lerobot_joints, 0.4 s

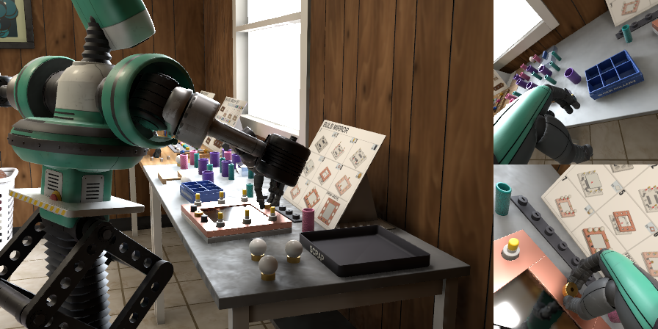R joints 64 41 -73 108 29 -81 76, 527 -108 813, -1 1 -100, 98 -17 -1, 16, tips 16 29 125, 24 61 126, 7 59 125, -10 42 56, -22 42 51. L joints 96 99 -94 126 73 -49 23, 440 358 915, 1 -1 -100, -98 17 -1, 61, tips 15 -9 125, 24 -85 125, 6 -84 125, -10 -41 66, -21 -39 60. Torso joints 226. Base. Camera -628 -1107 1222, 72 67 -19, 68 -73 -1
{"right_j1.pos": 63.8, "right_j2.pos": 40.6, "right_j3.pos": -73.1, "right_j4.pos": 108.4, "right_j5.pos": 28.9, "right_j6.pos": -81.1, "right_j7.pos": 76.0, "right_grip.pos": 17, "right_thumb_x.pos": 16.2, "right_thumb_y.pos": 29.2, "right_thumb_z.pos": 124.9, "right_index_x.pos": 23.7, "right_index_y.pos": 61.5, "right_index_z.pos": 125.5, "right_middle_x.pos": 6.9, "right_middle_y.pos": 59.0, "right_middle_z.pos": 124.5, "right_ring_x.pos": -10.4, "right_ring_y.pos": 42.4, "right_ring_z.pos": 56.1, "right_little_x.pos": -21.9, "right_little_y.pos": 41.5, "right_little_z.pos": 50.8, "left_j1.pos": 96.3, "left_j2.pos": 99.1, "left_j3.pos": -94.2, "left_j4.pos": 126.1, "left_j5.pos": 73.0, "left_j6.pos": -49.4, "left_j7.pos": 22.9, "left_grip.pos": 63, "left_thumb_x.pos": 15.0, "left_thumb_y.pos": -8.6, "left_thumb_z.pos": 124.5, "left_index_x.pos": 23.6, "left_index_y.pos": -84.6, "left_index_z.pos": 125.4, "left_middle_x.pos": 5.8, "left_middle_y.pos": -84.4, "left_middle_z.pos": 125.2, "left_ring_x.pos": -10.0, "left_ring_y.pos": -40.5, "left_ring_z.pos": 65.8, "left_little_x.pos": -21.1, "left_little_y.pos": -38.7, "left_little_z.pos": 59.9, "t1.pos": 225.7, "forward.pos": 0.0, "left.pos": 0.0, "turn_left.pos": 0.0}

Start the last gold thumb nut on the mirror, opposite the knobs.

{"right_j1.pos": 64.1, "right_j2.pos": 22.7, "right_j3.pos": -70.2, "right_j4.pos": 91.6, "right_j5.pos": 26.3, "right_j6.pos": -113.2, "right_j7.pos": 113.7, "right_grip.pos": 1, "right_thumb_x.pos": 14.4, "right_thumb_y.pos": 51.3, "right_thumb_z.pos": 117.8, "right_index_x.pos": 21.5, "right_index_y.pos": 50.5, "right_index_z.pos": 121.8, "right_middle_x.pos": 6.7, "right_middle_y.pos": 54.3, "right_middle_z.pos": 122.6, "right_ring_x.pos": -10.6, "right_ring_y.pos": 42.6, "right_ring_z.pos": 55.9, "right_little_x.pos": -21.5, "right_little_y.pos": 41.5, "right_little_z.pos": 50.8, "left_j1.pos": 96.4, "left_j2.pos": 98.9, "left_j3.pos": -94.1, "left_j4.pos": 126.2, "left_j5.pos": 72.9, "left_j6.pos": -49.6, "left_j7.pos": 23.1, "left_grip.pos": 63, "left_thumb_x.pos": 14.9, "left_thumb_y.pos": -8.8, "left_thumb_z.pos": 124.5, "left_index_x.pos": 23.6, "left_index_y.pos": -85.4, "left_index_z.pos": 125.4, "left_middle_x.pos": 5.6, "left_middle_y.pos": -85.2, "left_middle_z.pos": 125.5, "left_ring_x.pos": -10.0, "left_ring_y.pos": -40.6, "left_ring_z.pos": 65.8, "left_little_x.pos": -20.8, "left_little_y.pos": -38.6, "left_little_z.pos": 60.0, "t1.pos": 225.4, "forward.pos": 0.0, "left.pos": -0.1, "turn_left.pos": 0.0}
